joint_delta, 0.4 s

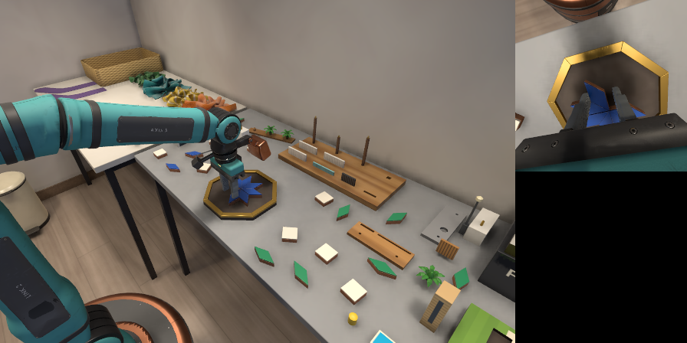R joints -23 -7 118 0 68 3, 527 195 49, 0 0 -100, -33 94 0, 39. Base. Camera 387 -508 637, 25 77 -59, 94 -35 -5

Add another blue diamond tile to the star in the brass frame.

R396496503503502750500 B500500500
